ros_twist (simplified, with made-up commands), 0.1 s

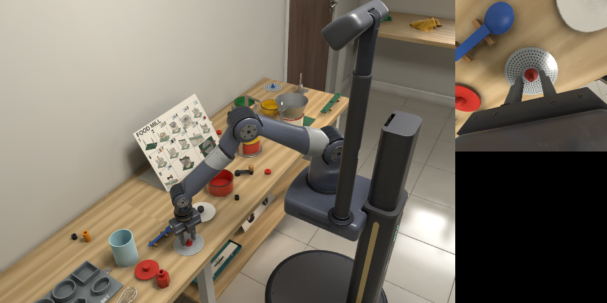R 414 443 27, 0 0 -100, -32 -95 0, 36. Base. Camera -359 1170 1182, 49 -64 -59, -82 -58 -5

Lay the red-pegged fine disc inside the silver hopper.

twist: {linear: {x: 0.002, y: -0.005, z: -0.021}, angular: {x: 0.00, y: 0.00, z: 0.00}}
gripper: {position: 0.036}
cmd_vel: {linear: {x: 0.000, y: 0.000}, angular: {z: 0.00}}
